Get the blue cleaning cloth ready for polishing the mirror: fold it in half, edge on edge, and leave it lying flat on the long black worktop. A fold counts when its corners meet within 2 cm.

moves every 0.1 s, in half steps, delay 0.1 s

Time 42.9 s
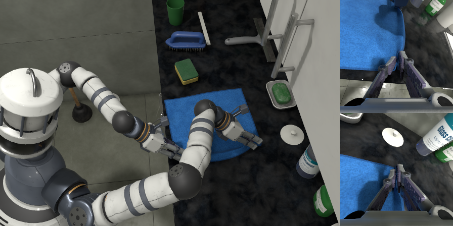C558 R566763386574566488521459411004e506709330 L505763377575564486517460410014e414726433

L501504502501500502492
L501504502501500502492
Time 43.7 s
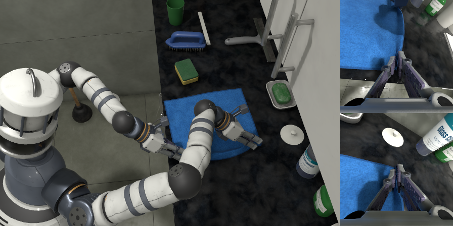C558 R566763386574566487521459411004e506709331 L505763376575565486518459410008e414726433

R499468513501494502500 L499466512
R498442516502492499500 L498442516500500500500
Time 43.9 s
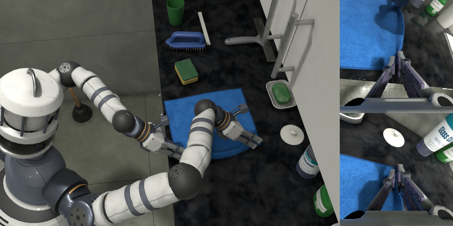C558 R566762387574567489523459412003e506709330 L505762377575565486518460410004e414726433

R495432519499490498500 L495432518
R492428532499484498500 L494428531497500499500
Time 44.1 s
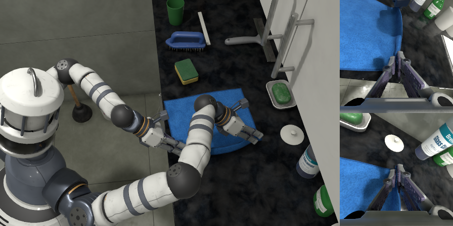C558 R566754389574566492526460412003e504706330 L504754379575565486518460410004e412721434

R490436546497480499500 L491434545
R487456565498476496500 L486456563497502499500
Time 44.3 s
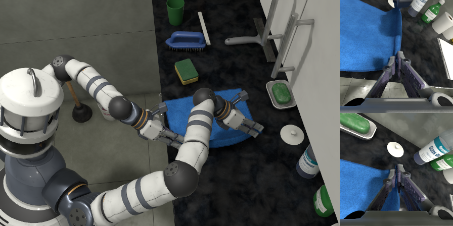C558 R565749392575566495530459414003e504704330 L504749382575565485518459411004e411720434

R485486576498474496500 L484486573497502499500
R484516583498476496500 L483516580496500500500
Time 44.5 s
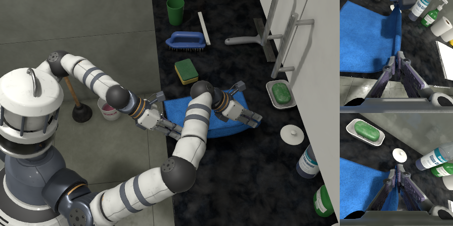C558 R564745399575566501537458417003e502703333 L502744388575564484517458411004e408718438

R483532582498478496500 L484532577496500500500
R485540576499480498500 L482542573
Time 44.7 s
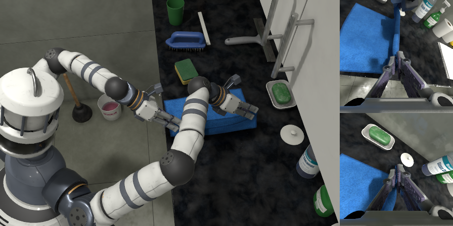C558 R562748409576565507544457421003e501704340 L500747398575564483517457412004e402722445

R486542572499480498500 L485542570
R487540565501484497500 L486540563498500501500
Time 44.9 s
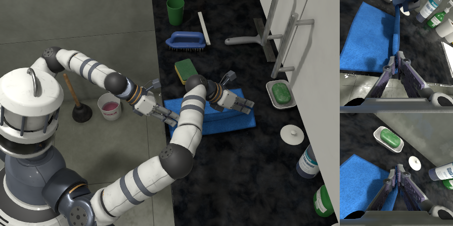C558 R561751414576565510547456424003e501705342 L499750404575563483517456412004e400724447

R488536558501486497500 L488534553
R490528548501490497500 L489528544
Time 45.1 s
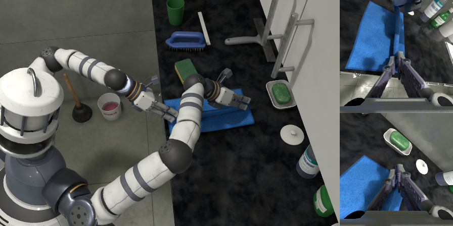C558 R559754421576564514551456426003e501707347 L498754410575563482517456412004e396727451

R494520536500492500500 L491520534
R497512519 L494512520
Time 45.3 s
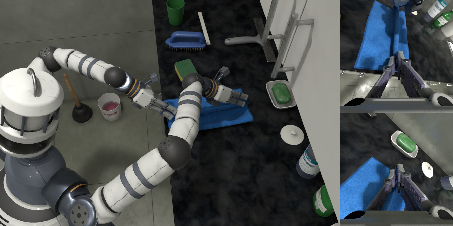C558 R559757425576564516553456428003e500709350 L497757414575563482517456412004e393730453

R499506507
hold
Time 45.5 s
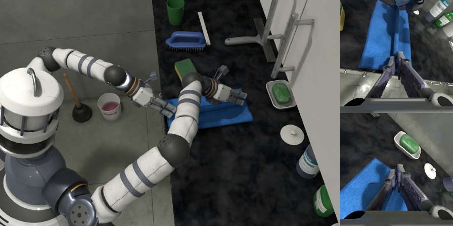C558 R558758427575564517554456428003e499710352 L496758416575563482517456412004e392731454

hold
hold
hold
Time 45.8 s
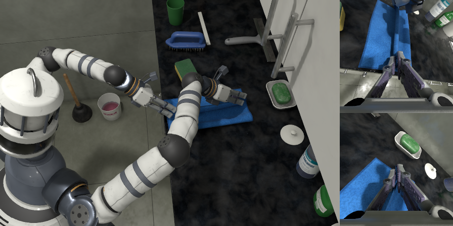C558 R558758427575564517554456428003e499710352 L496758416575564482517456412004e392731454

hold
hold
R502500499500498500500
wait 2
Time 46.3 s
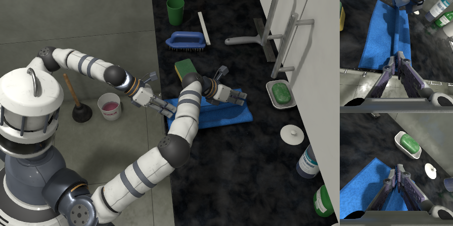C558 R558758427575564518554456428003e500710352 L496758416575564482517456412004e392731454

hold
R500502509 L499502507
R496502517 L498500514
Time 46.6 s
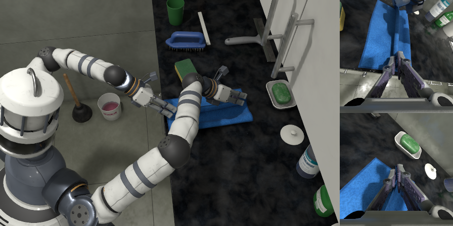C558 R558758427575564518554456429003e500710352 L496758416575564482517456412004e392731454

R494502522 L495500519
R494500522499500498532 L497500519498500501531
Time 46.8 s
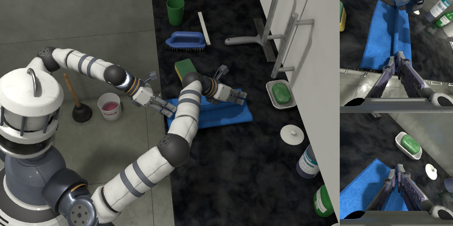C558 R558758429575564517554456429003e499711354 L496758417575564482517456412004e391731455

R496500515 L499500512
hold
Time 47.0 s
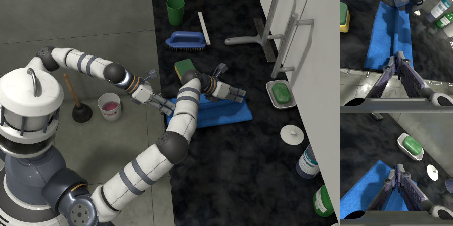C558 R558758430575564517554456429003e498712356 L496758419575564482517455412004e391731455

L498500501
hold
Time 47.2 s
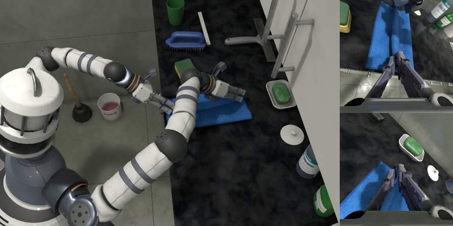C558 R557758431575564517554455429026e498712357 L496758419575564482517455412008e390731455

hold
hold
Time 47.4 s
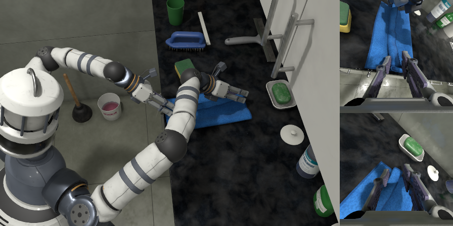C558 R557758431575564517554455429036e498712357 L495758419575564482517455412035e390731455

hold
L501502502502500499500
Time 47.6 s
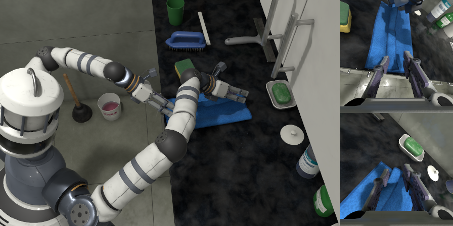C558 R557758431575564517554455429036e498712356 L495758419575564482517455412036e390731455

R500504509503500503500 L500506509504502500500
R499508518509500505500 L498510516509502500500
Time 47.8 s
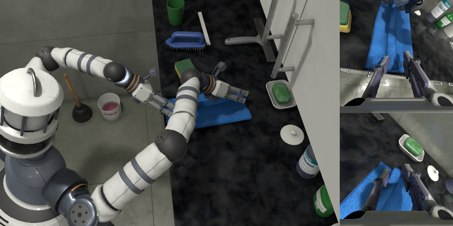C558 R557758431575564517554455429036e498712356 L495758419575564482517455412036e390731455

R497508528512502508500 L496508526513502501500
R497504532513502510500 L495504533516504502500
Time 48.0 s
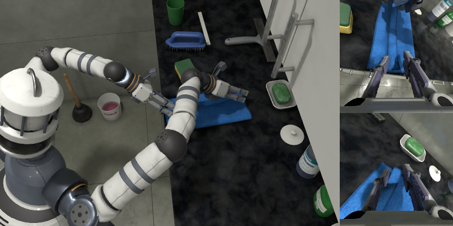C558 R557759433574564519555458428036e498713357 L495759421575564483516458411036e390731455

R495500537516502511500 L495500537517504504500
R494496542516500511500 L495496539519504505500
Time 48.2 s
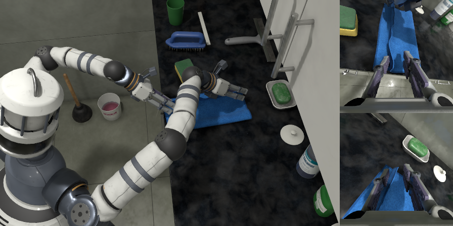C558 R557759436572566521555463425036e497714359 L495759424574565486515463408036e389731455

R495490539511500506500 L495488539514502502500
R495482537505500502500 L496482535507502501500
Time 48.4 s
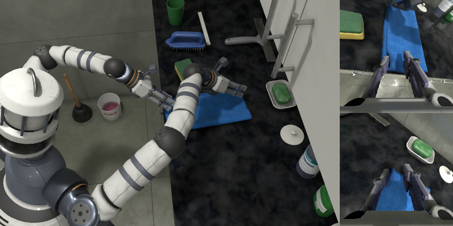C558 R556759440570568524556469423036e496716362 L494759428573567489514469406036e389730456

R496474530503500501500 L496474530
R494466522503500501507 L493466525503500501507
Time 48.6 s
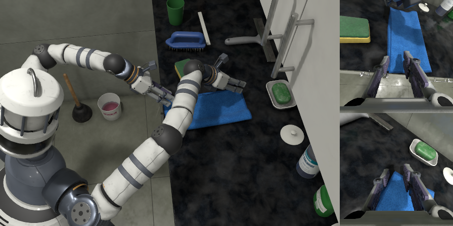C558 R556757444569568526557472423036e494717365 L494757431573568490514472405036e388729456

R492454506505500502500 L486454513504498500500
R483446492506500504524 L475446502509500500524
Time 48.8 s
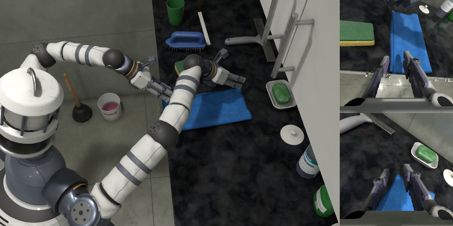C558 R555754446568568526557473422036e491718368 L493754434573568491514472405036e387727456

R475434472509500505500 L463434490512500501500
R464428453510500507520 L451428487512500503521
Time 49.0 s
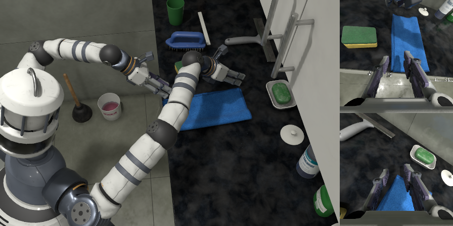C558 R553748445567569528557476422055e492712364 L490747435573568493514476404055e384722456

R460428434512500508500 L444428481512500503500e467456499
R459434422510500509500 L440436483512500503500e465462500
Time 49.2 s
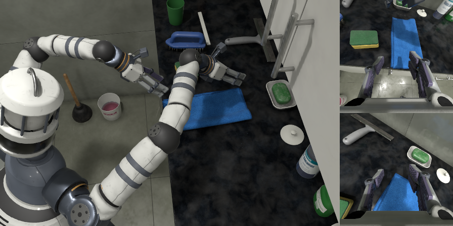C558 R551742442566569530557479421065e494708360 L486742433572569496514479403066e382719456

R462444414508500509500 L442446482512500503500
R465450410508500509500 L444452483512500501500
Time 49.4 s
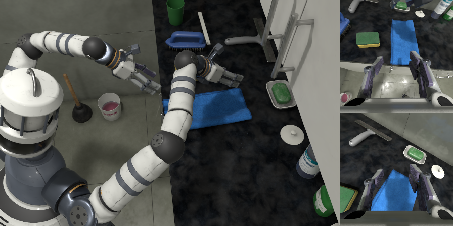C558 R546735434565569533558484420065e496702349 L480735432572569499514483402066e379716456

R471466414506500508500 L449464483510500502500
R476474425503500507500e516502421 L457470486508500503500
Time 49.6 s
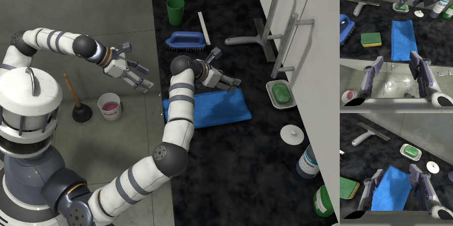C558 R543730425563569535558488420065e498698338 L475730430572570502514488402066e375712456

R480482439502500505500e517516440 L466480491
R485486450502500505500e519524454 L474486492503500503500
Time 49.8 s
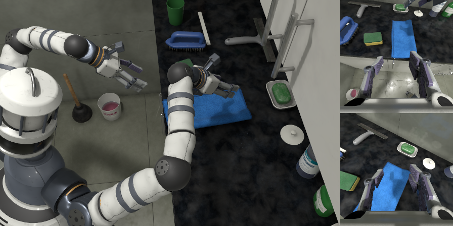C558 R540727418562569537559490420065e500698330 L470727428572570504514491401066e372710455

R493488468 L484490494
hold
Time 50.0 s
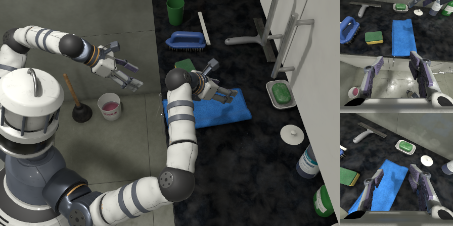C558 R538725413561570538559492420065e502700325 L467725428571570505514492401066e371709455

hold
hold
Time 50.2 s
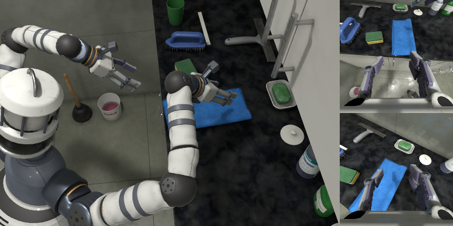C558 R538725411560570538559493420065e502701323 L466725427571570505514493401066e370709455

hold
hold
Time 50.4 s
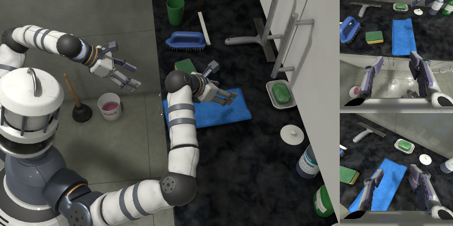C558 R538725411560570538559493420065e502701324 L466725427571570505514492401066e371709455

hold
R499500503
hold
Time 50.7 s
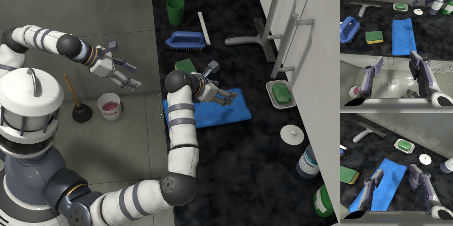C558 R538725411560570538559493420065e502701324 L466725427571571505515492401066e371709455

hold
hold
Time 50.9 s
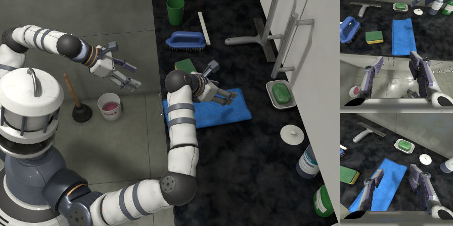C558 R538725411560570538559493420065e502701324 L466725427571571505515492401066e371709455

hold
hold
